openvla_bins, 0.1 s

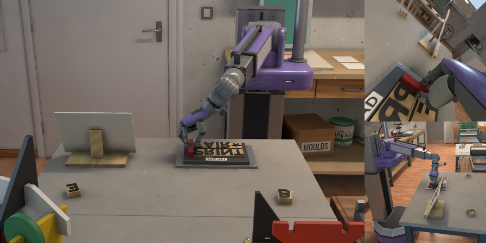R 30 78 1613, -4 94 35, -100 -4 0, 10, tips 15 34 121, 23 60 122, 6 60 123, -8 29 65, -17 31 56. Base. Camera 673, 0 -94 -34

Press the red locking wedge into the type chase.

128 128 128 128 128 128 0 127 120 130 129 131 129 128 132 130 128 128 130 128 128 128 128 128 128
